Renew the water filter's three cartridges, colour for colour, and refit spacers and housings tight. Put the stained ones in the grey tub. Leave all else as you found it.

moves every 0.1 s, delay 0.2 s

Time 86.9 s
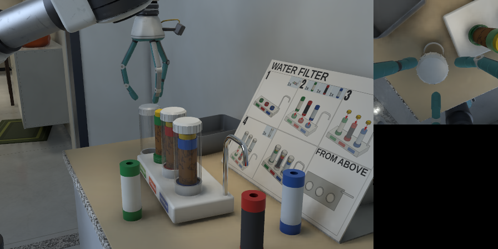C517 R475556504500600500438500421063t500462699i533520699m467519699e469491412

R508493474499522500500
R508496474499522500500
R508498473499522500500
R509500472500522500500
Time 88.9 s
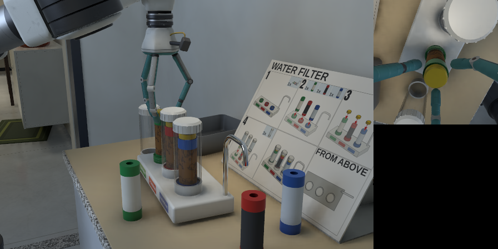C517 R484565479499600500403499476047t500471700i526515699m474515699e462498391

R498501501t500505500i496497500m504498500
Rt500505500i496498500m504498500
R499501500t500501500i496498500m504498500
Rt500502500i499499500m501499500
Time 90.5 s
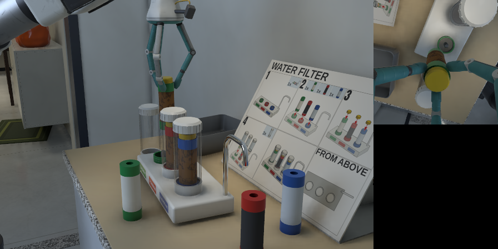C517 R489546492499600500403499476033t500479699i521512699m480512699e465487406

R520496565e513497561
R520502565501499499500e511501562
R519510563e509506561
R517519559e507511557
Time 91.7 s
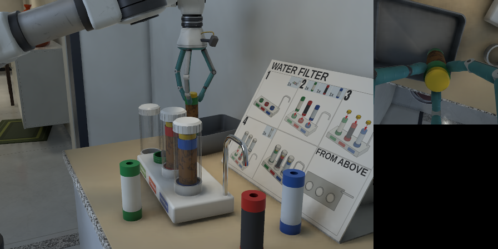C517 R503571534499600500403499475033t500479699i521512699m480512699e475497447

hold
hold
hold
R499500500500499500500t500509498i487493496m512492496
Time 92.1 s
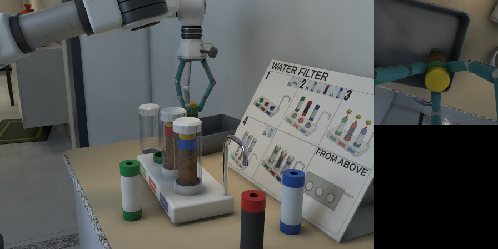C517 R503575535500600500403500475033t500479699i521512699m480512699e475498447

R499500500500498500500t500503499i495498499m504497499
R499499500500498500500t500499500i501500500m499500500
R498497501t500499500i501500500m499501500
R498490501500499500500t500499500i502501500m499501500
R498480500t500498500i502501500m499501500
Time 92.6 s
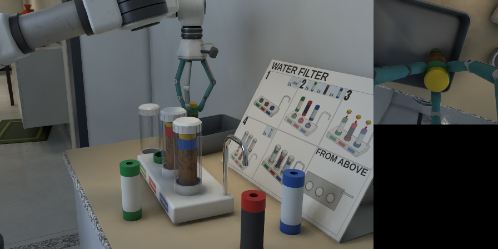C517 R503575535499600500404500473036t500477699i522513699m478513699e475499446

R495464496t500494500i505503500m496503500
R489453490t500490500i507504500m492504500e494477492
R480450479m494503500
R471454468t500495500
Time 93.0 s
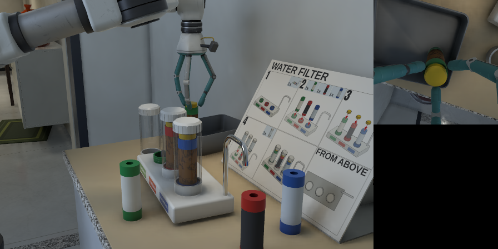C517 R502567534499600501404500472045t500472699i526515699m475515699e474494445

R465464457499501500500m499500500
R463473450499501500500e490486447
R464480446e488490443
R465485442e486494442
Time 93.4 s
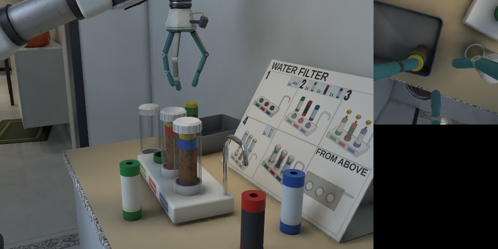C517 R492552522500600500404500473056t500465699i530517699m470517699e471487430

R468491440e485502440
R470495439499501501500e482506438
R473498438e480510440
R475501437e477514440
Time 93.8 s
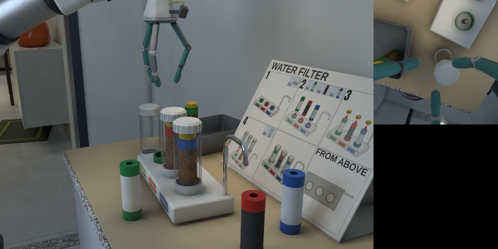C517 R481548501501600500404501473056t500465699i530517699m470517699e465485408

R479504436499501501500e473518438
R482506436
R485509435
R488511435499501500500
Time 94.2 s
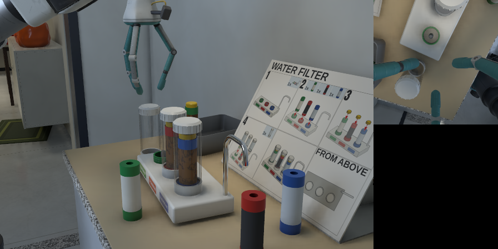C517 R473549478500600500403500475056t500465699i530517699m470517699e456491386

R491515435
R494517436
R497522437
R500525440
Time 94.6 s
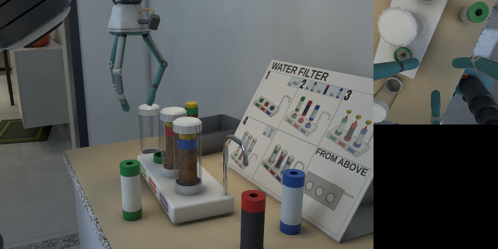C517 R469553455500600500403500476056t500465699i530517699m470517699e443503367

R502529449499501500500
R502530460
R502527475
R501520488
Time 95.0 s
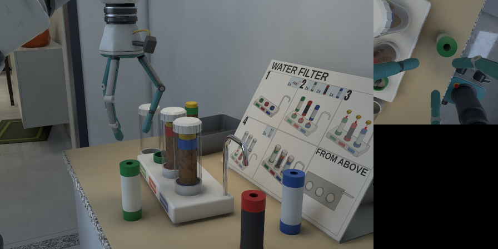C517 R470563434500600500403500476056t500465699i530517699m470517699e429516355

R500511496
hold
hold
hold
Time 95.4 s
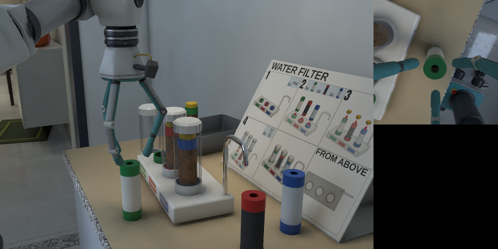C517 R471570429500600500403500476056t500465699i530517699m470517699e425519353

R499506501t500502500i498499500m502499500
R500512502t500504500i496498500m504498500
R500515502t500504500i496498500
R500512501t500504500i496498500m504498500
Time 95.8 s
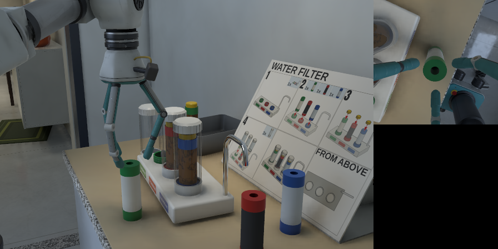C517 R471572429500600500403500477052t500467699i528516699m472516699e425519353

R499507501t500504500i496497500m504498500
R499503501t500504500i496497500m504498500
Rt500504500i496498500m504498500
R499500501t500504500i496498500m503498500
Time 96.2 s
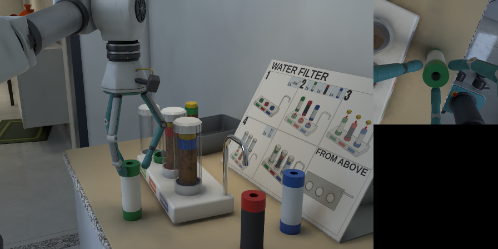C517 R471576429500600500403500477042t500472699i523514699m477514699e425520353

Rt500504500i496498500m503498500
R498497501t500504500i501500500m499500500
R498491501t500506498i491495497m509495497
R497482503t500513495i481489493m519489493
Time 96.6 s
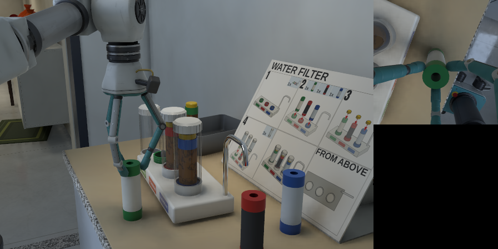C517 R471576429500600500403500477036t500476699i521512700m479512699e425520353

R493470511t500512496i481489493m520489493
R488461522m519490494
R484460536t500513497i479488493m521488493e523474516
R483464547t500516496i477487492m524487492
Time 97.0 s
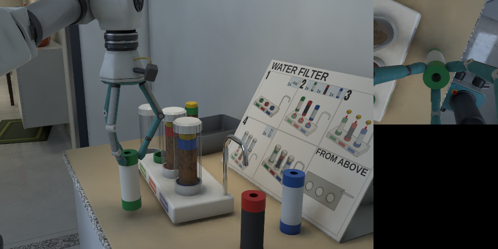C517 R469567432500600500403500477033t500478698i520511699m480512699e428517355

R487471555t500518494i474486490m526486490
R494477559
R505483561e539467541
R515488560t500517495e537471544
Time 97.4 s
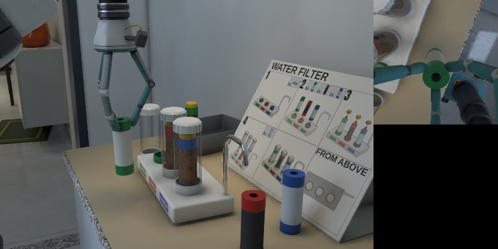C517 R465557450500600499403500476032t500479698i519511699m480512699e441504366

R526493557e534478544
R533498551e531487542
R536502541e525494535
R534505531e519499527
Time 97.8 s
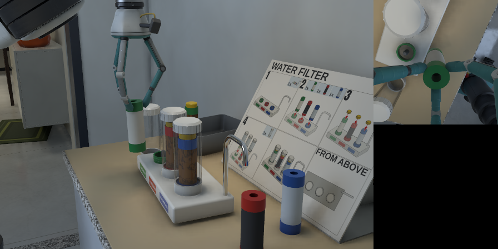C517 R473554470499600499403499477032t500479698i519511699m480512699e455494383

R525507519e512503516
R516507511e507506507
R507505505e502504500
hold
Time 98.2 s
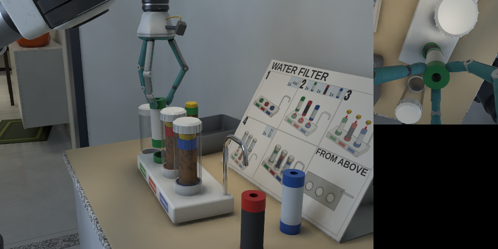C517 R483557479499600499403499477032t500479698i519511699m480512699e460494391

R499499501
hold
hold
R497501500
R496505500
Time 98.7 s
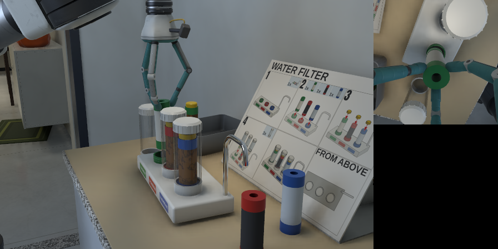C517 R484557479500600500403500477032t500479698i519511699m480512699e461494392

R496510500i474487490m527487490
R497513500
R499515501
R500515501
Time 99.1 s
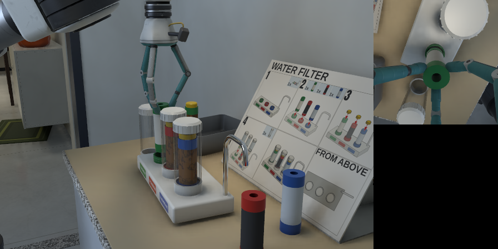C517 R484561479500600499403500476032t500479698i519512699m480512699e461496391

R500512501
R500508501
R499504501
hold
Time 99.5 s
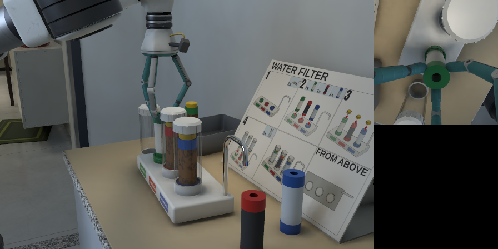C517 R484566479500600500403500477032t500479698i519512699m480512699e462498391

hold
R499500501500499500500t500512497i480490493m521489493
R499499501500498500500t500504499i493497498m507496498
Rt500499500i501500500m499500500
R498497501500498500500t500499500i501501500m499501500
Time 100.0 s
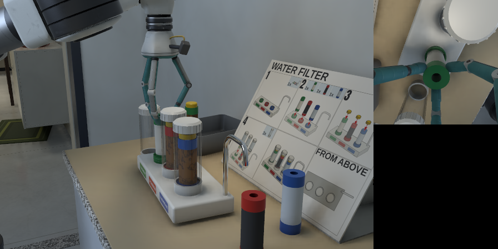C517 R484566479500600500403500476033t500478698i520512699m480512699e462498391

R498490500t500499500i501501500m499501500
R499483501t500498500i501501500m499501500
R500478504t500494500i505503500m495503500
R502478510t500493500i506503500m495503500e501489508
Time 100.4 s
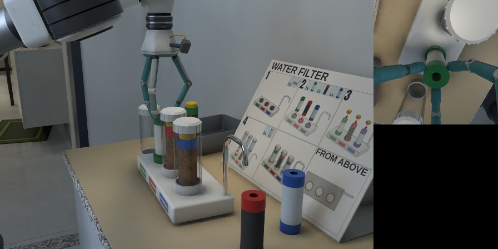C517 R484564479500600500403500474038t500476698i522513699m478513699e462497391

R507483525t500495501m496502500e508488522
R512489541e515488537
R517495555500501500500t500499500e520490551
R520499563t500499500m499500500e520493556
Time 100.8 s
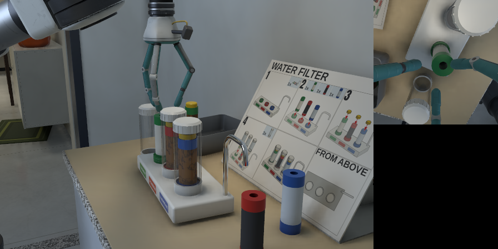C517 R487558486499600500403499474050t500469699i527516699m473516699e464493399

R520503565e519497561
R520506565e516500562
R520508564501501499500
R520510563
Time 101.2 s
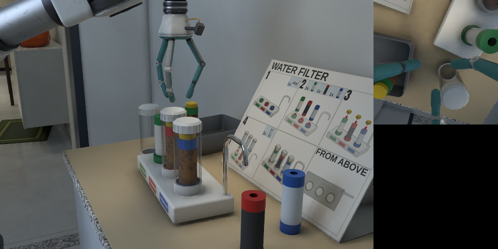C517 R494558509499600499403499475052t500468699i528516699m472516699e471490421

R518511557
R515512549
R510512534
R506511521e501505520
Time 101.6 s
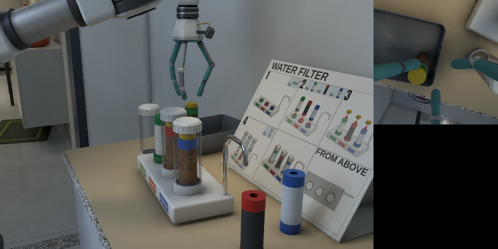C517 R501563529499600500403499476052t500468699i528516699m472516699e474494442

R502507509e500501508
Re500501503
hold
hold
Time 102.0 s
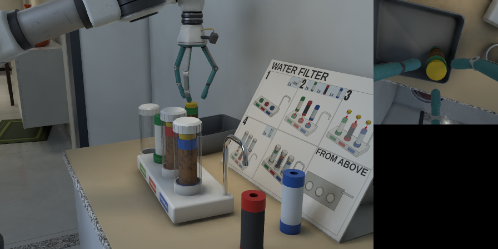C517 R503566535500600500403500476052t500468699i528516699m472516699e474494447

hold
hold
hold
R497504501t500504500i497498500m504498500
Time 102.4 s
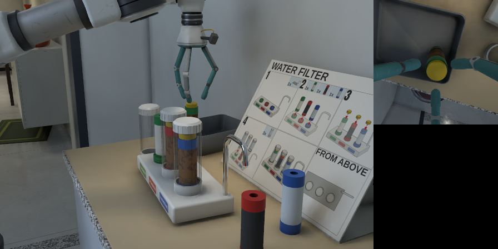C517 R503566535500600500403500476052t500468699i528516699m472516699e474495447

R496509502
R496511502t500504500i497498500m504498500
R497509501t500504500i497498500m504498500
R498505501t500504500i497498500m504498500
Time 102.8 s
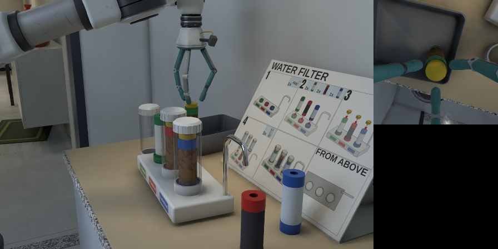C517 R502569535500600500403500476044t500472699i525514699m476514699e474496447

Rt500504500i497498500m503498500
R499500501t500504500i497498500m503498500
R499500501t500504500i497498500m503498500
Rt500504500i497498500m503498500
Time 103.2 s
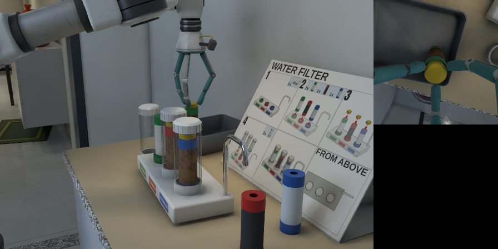C517 R502570535500600500403500476035t500477699i521512699m480512699e475497447

R499498500t500499500i497498500m504498500
R498493500t500502499i497498499m504498499
R498487499t500508498i490494497m510494497
R495481492t500514496i484492494m515491494
R492479481t500514496i483491494m516491494
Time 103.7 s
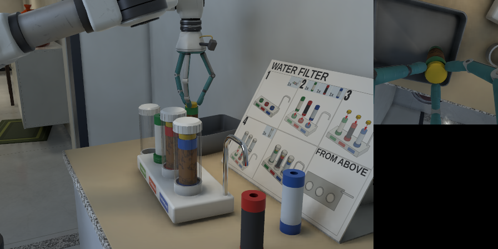C517 R502569535500600500403500476030t500479699i520511699m482510699e474496447

R487479466e497488465
R483480453499501500500t500512496m516490494
R480482445
R479485442
